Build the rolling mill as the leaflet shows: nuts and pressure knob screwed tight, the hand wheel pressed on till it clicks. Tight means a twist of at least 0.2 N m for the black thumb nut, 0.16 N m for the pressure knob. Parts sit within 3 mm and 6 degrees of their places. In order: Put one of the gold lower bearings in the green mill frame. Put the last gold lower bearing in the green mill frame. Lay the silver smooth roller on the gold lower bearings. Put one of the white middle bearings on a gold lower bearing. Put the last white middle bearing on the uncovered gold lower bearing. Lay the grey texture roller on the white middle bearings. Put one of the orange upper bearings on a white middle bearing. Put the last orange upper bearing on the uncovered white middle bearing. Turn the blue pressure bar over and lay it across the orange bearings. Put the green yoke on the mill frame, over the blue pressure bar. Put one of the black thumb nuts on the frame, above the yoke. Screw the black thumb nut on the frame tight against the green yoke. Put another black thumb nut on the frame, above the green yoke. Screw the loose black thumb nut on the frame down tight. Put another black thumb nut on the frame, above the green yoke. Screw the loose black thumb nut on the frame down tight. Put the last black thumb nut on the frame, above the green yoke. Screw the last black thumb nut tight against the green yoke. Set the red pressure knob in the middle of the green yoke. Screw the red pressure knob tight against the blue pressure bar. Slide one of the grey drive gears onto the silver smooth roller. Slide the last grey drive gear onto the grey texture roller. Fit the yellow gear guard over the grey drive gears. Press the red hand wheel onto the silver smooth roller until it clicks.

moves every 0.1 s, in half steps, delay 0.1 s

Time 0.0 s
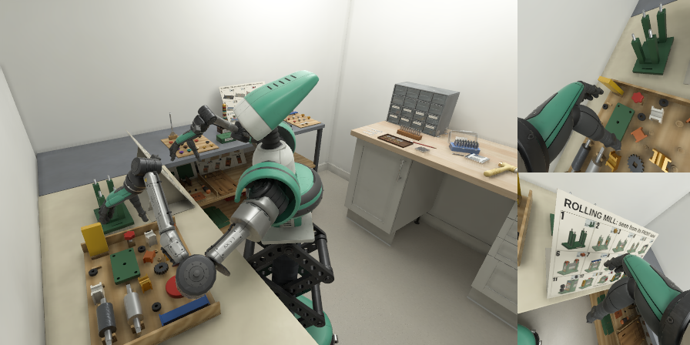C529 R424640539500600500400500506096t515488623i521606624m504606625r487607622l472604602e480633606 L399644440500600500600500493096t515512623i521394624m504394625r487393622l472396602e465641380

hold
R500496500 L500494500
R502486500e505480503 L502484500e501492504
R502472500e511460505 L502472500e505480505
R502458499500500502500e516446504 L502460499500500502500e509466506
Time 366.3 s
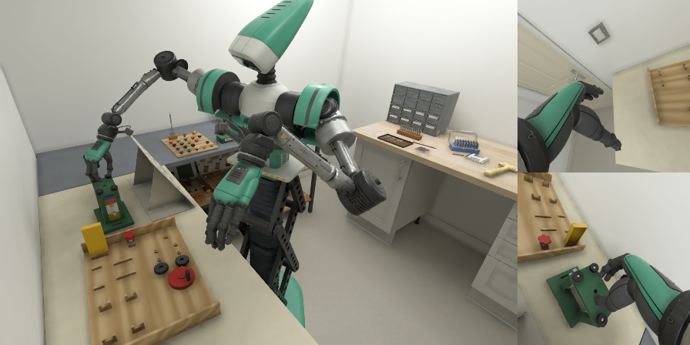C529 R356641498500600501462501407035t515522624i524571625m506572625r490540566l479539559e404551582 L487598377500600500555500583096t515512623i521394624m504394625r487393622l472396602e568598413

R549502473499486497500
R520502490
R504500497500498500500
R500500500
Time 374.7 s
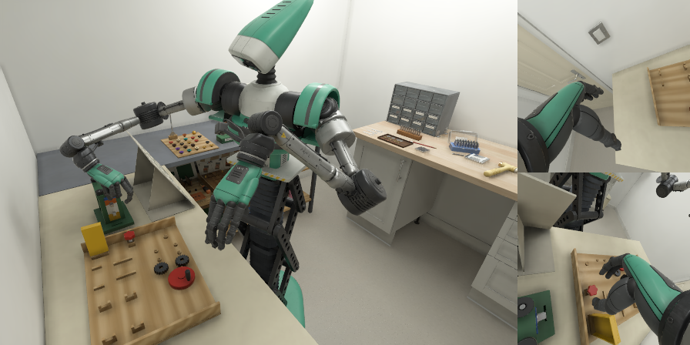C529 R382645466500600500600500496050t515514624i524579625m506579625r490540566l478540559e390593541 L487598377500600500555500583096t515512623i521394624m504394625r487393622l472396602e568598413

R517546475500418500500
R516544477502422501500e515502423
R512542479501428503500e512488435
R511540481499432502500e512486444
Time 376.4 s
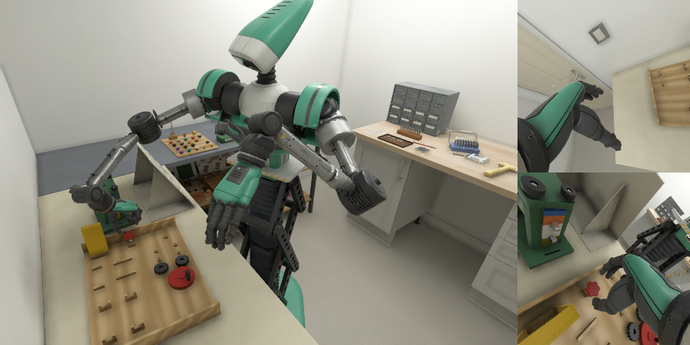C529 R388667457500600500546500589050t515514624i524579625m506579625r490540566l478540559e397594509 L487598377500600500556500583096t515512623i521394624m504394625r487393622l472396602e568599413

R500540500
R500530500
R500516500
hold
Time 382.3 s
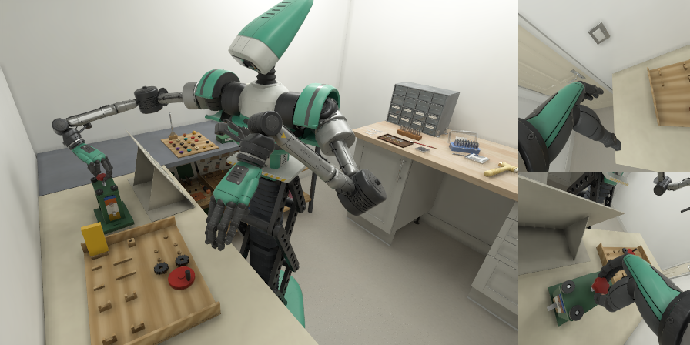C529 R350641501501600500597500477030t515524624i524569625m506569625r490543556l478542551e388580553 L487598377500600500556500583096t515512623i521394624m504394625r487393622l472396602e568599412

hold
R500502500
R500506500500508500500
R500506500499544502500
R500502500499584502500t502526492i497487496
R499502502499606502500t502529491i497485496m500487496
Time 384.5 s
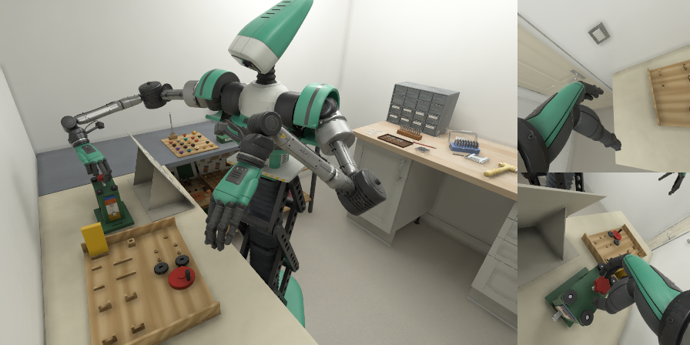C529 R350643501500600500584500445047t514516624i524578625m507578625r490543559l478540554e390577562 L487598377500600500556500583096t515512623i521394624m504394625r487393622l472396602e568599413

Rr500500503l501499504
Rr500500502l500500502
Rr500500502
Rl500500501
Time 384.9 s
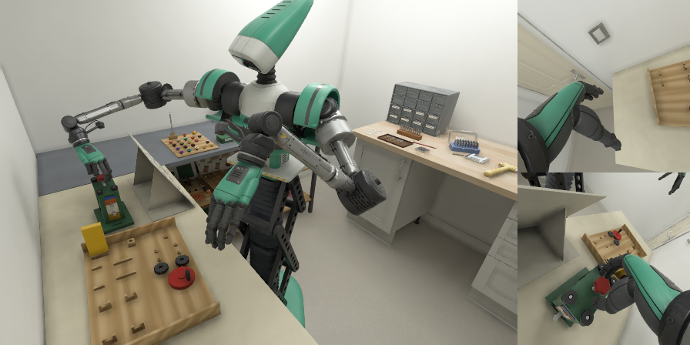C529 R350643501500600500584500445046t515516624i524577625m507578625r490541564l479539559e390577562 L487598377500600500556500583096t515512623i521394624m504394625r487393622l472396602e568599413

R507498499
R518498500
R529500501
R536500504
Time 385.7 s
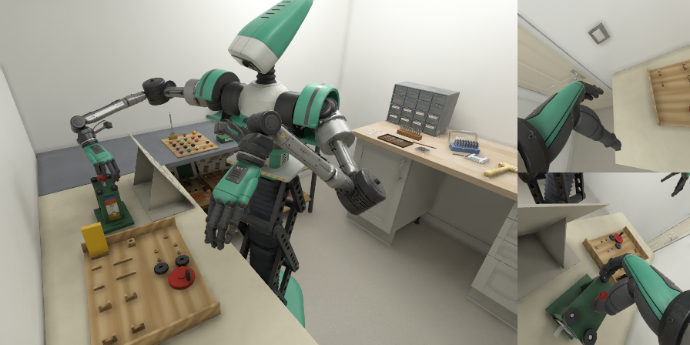C529 R359643501500600501583500445053t517510625i524577625m507578625r490541566l478539560e393575568 L487598377500600500556500583096t515512623i521394624m504394625r487393622l472396602e568599413

R506498456t495510499
R489500454t492507499
R473502464t490501499
R462502482t492497500
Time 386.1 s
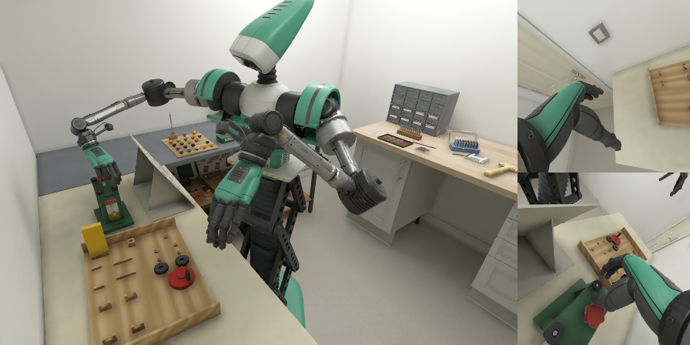C529 R362642494501600501583500445039t519523624i524577625m507578625r490541566l478539560e391576565 L488598377500600500555500583096t515512623i521394624m504394625r487393622l472396602e568599413

R460502500t495495500
R462500515t498494501
R472498526t500494501
R482498533t502495501
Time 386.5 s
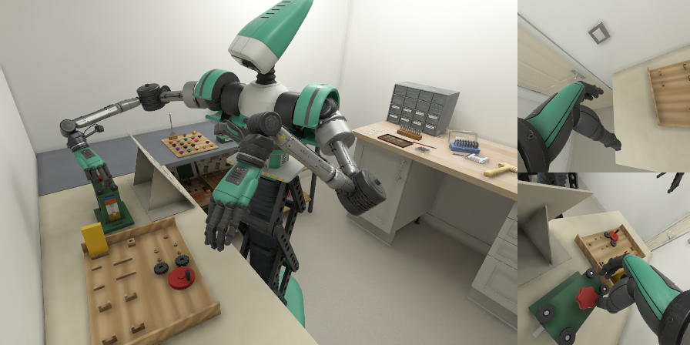C529 R354643492501600501584499445042t510520624i524577625m507578625r490541566l478539560e390579558 L487598377500600500555500583096t515512623i521394624m504394625r487393622l472396602e568599412

R496498536t504497500
R510500534t505498500
R524500528t505500500
R534500517t505502500
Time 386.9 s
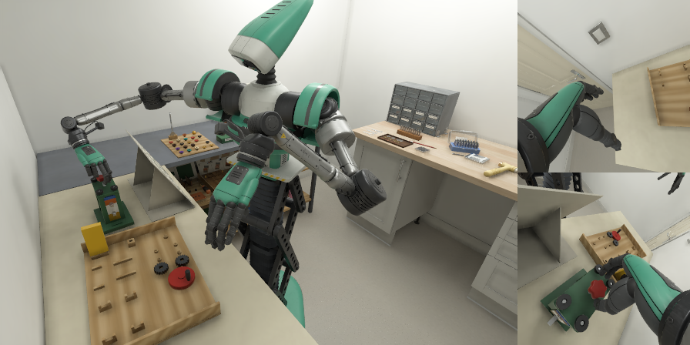C529 R352643499501600500584500445049t512513624i524577625m507578625r490541566l478539560e391577562 L487598377500600500556500583096t515512623i521394624m504394625r487393622l472396602e568599413

R539498501t504504500
R540498486t503506500
R533498474t501508500
R520498463t498509500
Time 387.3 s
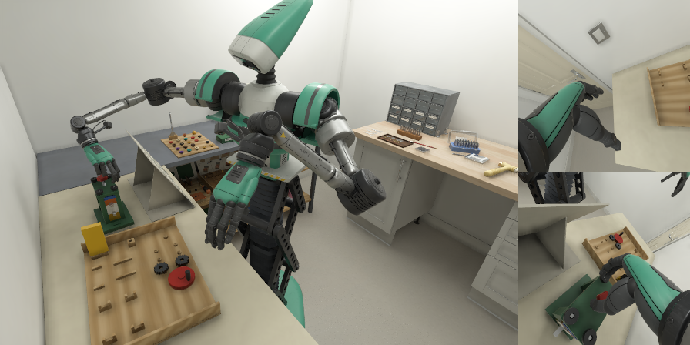C529 R360643501501600501584500445052t518510625i524577625m507578625r490541566l478539560e393575568 L487598377500600500556500583096t515512623i521394624m504394625r487393622l472396602e568599413

R505498458t496509499
R490500457t492506499
R474502467t491501500
R460502481t491497500
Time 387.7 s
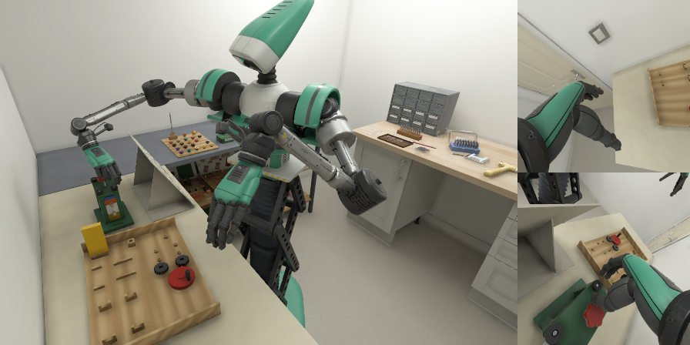C529 R362642494501600501583500445039t520523624i524577625m507578625r490541566l478539560e391576565 L488598377500600500555500583096t515512623i521394624m504394625r487393622l472396602e568599413

R457502497t494494500
R460500514t497492501
R470498525t500493501e497494492
R481498535t502495501
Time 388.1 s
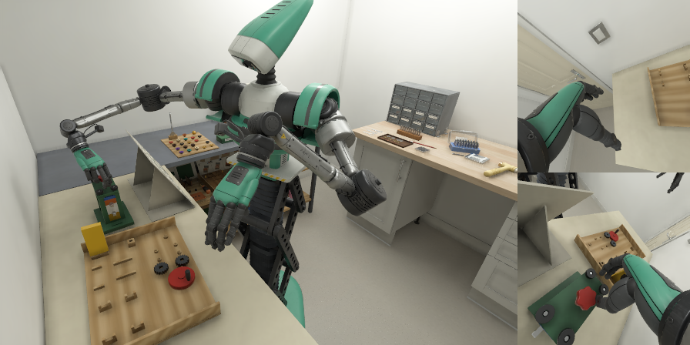C529 R354643492501600501584500445043t511520624i524577625m507578625r490541566l478539560e390579558 L487598377500600500555500583096t515512623i521394624m504394625r487393622l472396602e568599412

R496498536t503497500
R512500535t504498500
R524500528t504500500
R534500517t504502500
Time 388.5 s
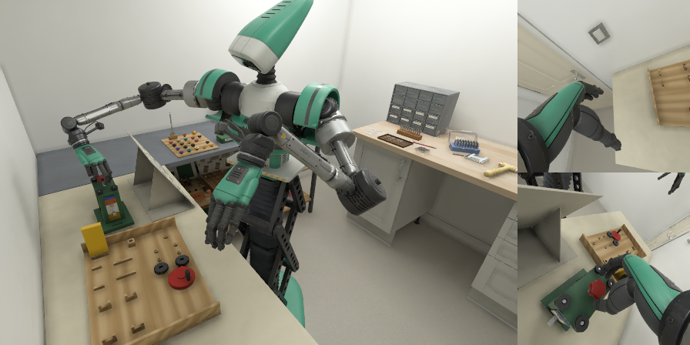C529 R352643499501600500584500445049t512513624i524577625m507578625r490541566l478539560e390577562 L487598377500600500556500583096t515512623i521394624m504394625r487393622l472396602e568599413

R538498503t504504500
R539498488t502506500
R533498474t501508500
R521498461t499509500
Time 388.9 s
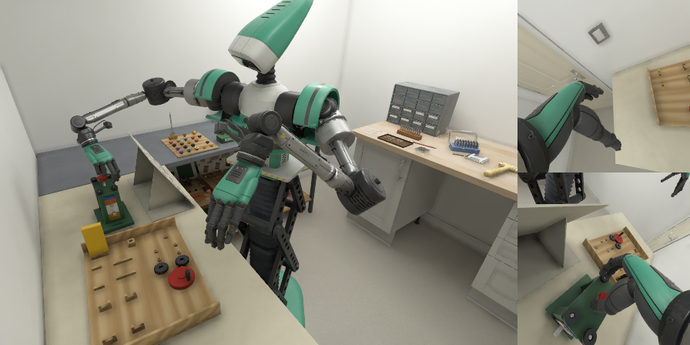C529 R359643501501600501583500445052t518510625i524577625m507578625r490541566l478539560e393574568 L487598377500600500556500583096t515512623i521394624m504394625r487393622l472396602e568598413

R506500456t496509499
R490500457t492506499
R473500469t491501499
R460502481t492497500
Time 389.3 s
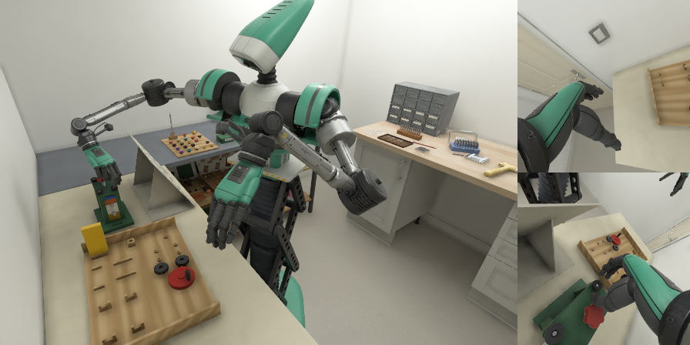C529 R362642494501600501583500445040t520523624i524577625m507578625r490541566l478539560e391576565 L488598377500600500555500583096t515512623i521394624m504394625r487393622l472396602e568598413

R457502497t495495500
R460500514t497493501
R472498526t500493501
R483498534t501494501
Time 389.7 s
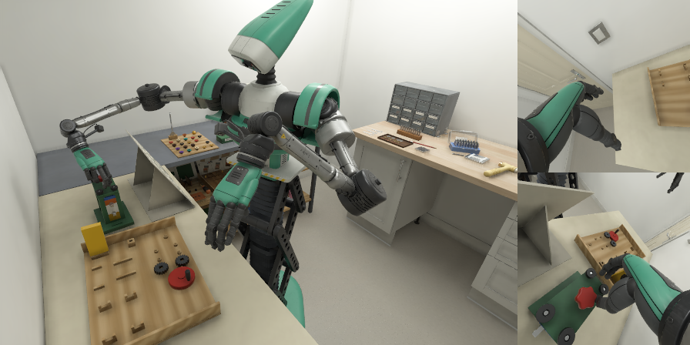C529 R354643492501600501584500445042t511520623i524577625m507578625r490541566l478539560e390579558 L487598377500600500555500583096t515512623i521394624m504394625r487393622l472396602e568599413

R496500536t503497501
R509500536t505499500
R524498528t505501500
R534498517t505502500
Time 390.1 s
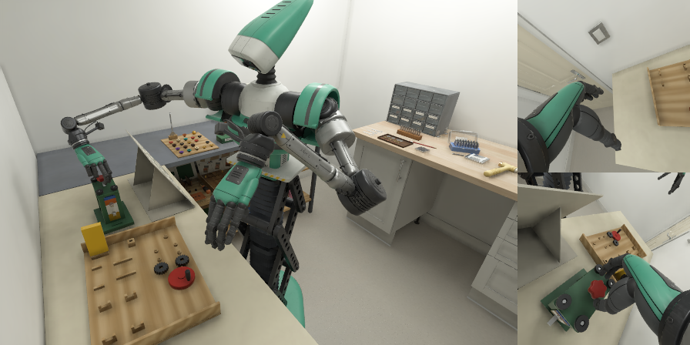C529 R352643499501600500584500445049t512513625i524577625m507578625r490541566l478539560e391577562 L487598377500600500556500583096t515512623i521394624m504394625r487393622l472396602e568599413

R539498501t503504500
R540500486
R533500474t501508500
R520498463t499509500
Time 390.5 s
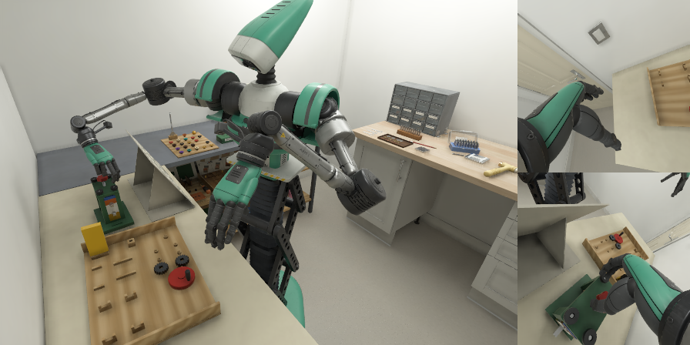C529 R360643501501600501583500445052t518510625i524577625m507578625r490541566l478539560e393575568 L487598377500600500556500583096t515512623i521394624m504394625r487393622l472396602e568598413

R505498458t496509499
R490498457t493506499
R474500467t491501499
R461502479t492497500
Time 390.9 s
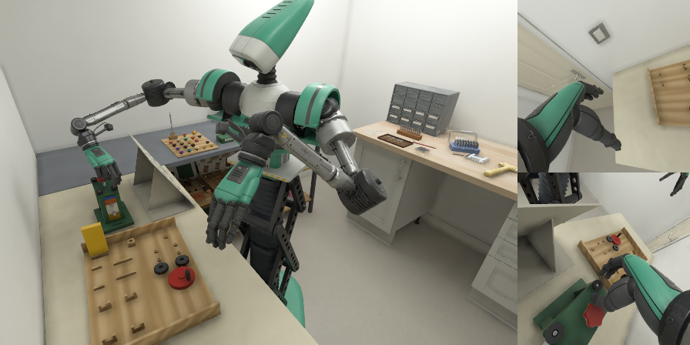C529 R362642494501600501583500445040t520523624i524577625m507578625r490541566l478539560e391576565 L487598377500600500555500583096t515512623i521394624m504394625r487393622l472396602e568598413

R459502498t495495500
R463500513t497493501
R470498525t499494501
R481498535t501494501
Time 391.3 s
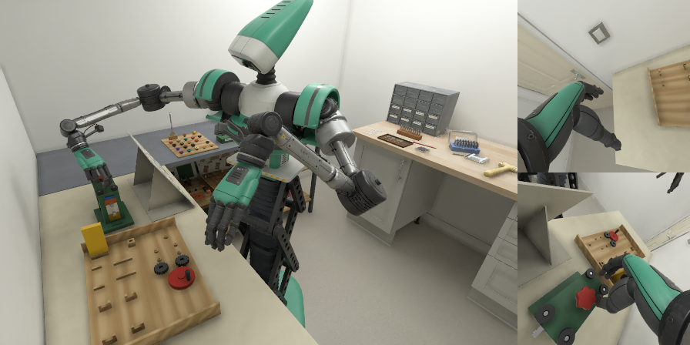C529 R354643492501600501584500445042t511520623i524577625m507578625r490541566l478539560e390579558 L487598377500600500555500583096t515512623i521394624m504394625r487393622l472396602e568599413

R489500537t503496500
R492500534t504498500
R495500524
Rt502501500
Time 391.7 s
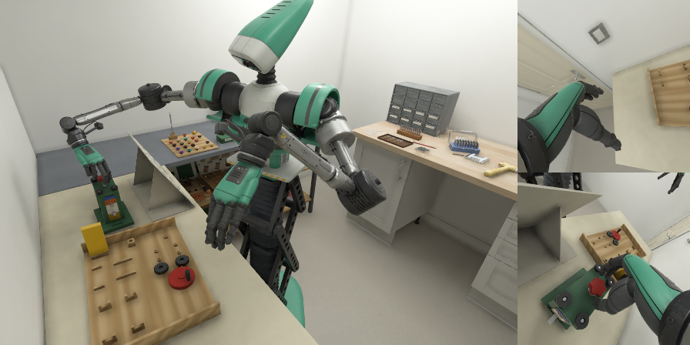C529 R351643499501600500584500445048t513515624i524577625m507578625r490541566l478539560e390578560 L487598377500600500556500583096t515512623i521394624m504394625r487393622l472396602e568598413

Rt501502500
R500500500
hold
hold
R513500502
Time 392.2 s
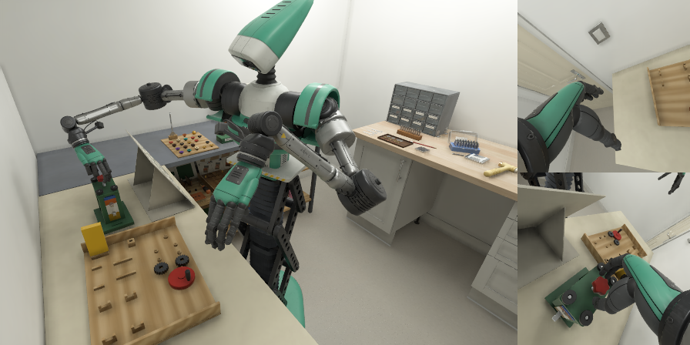C529 R350643501501600501584500445046t515516624i524577625m507578625r490541566l478539560e390578561 L487598377500600500556500583096t515512623i521394624m504394625r487393622l472396602e568598413

R526500502
R536498504
R538498503
R541498493
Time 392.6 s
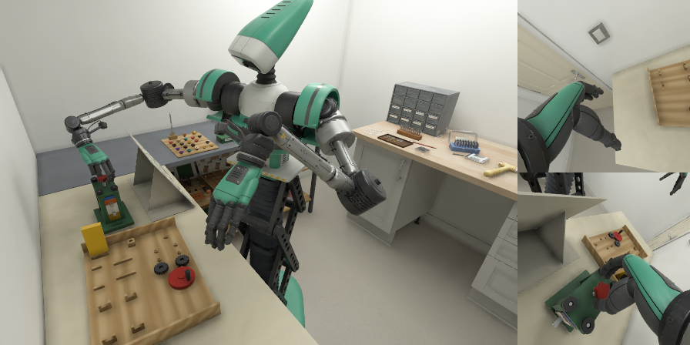C529 R355643501500600501584500445050t514512624i524577625m507578625r490541566l478539560e392576565 L487598377500600500556500583096t515512623i521394624m504394625r487393622l472396602e568598413

R538498481t501507500
R527498467t499509500
R514498458t497510500
R498498454t494508499
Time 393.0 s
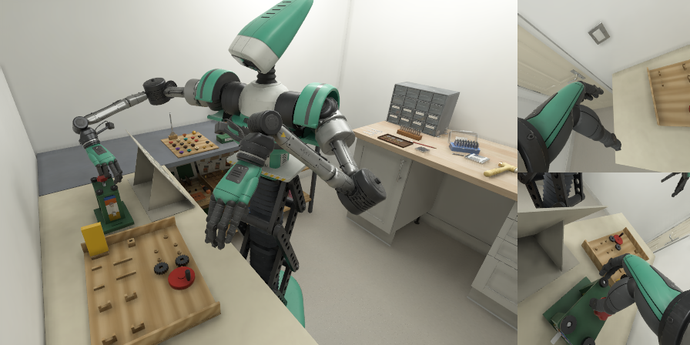C529 R362643499501600501583500445050t520513625i524577625m507578625r490541566l478539560e393575568 L487598378500600500556500583096t515512623i521394624m504394625r487393622l472396602e568598413

R480500459t492504499
R466502474t492499500e486512460
R461502490t495497500e492508467
R461500507t498495500e495504478
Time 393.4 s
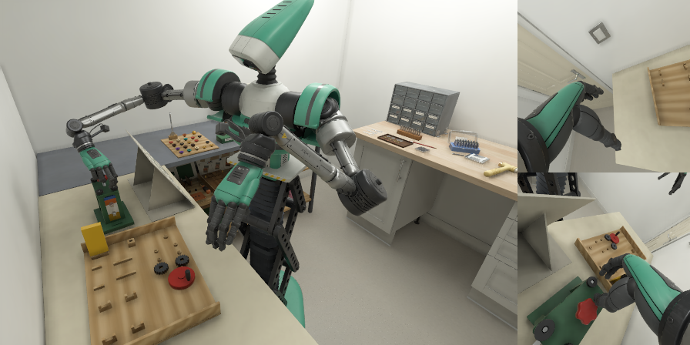C529 R359643491501600501584500445039t514523624i524577625m507578625r490541566l478539560e390578561 L487598377500600500555500583096t515512623i521394624m504394625r487393622l472396602e568599413

R467500522t501495500e497500488
R476498531t503495501
R489498537t504495501
R504498538t504497501
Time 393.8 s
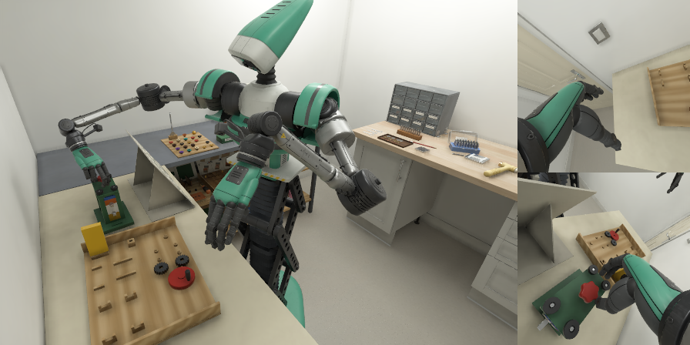C529 R352643494501600500584499445044t512518624i524577625m507578625r490541566l478539560e389578558 L487598377500600500555500583096t515512623i521394624m504394625r487393622l472396602e568599413

R517500533t506498500
R529500523t505501500
R539498510
R541498493t502504500
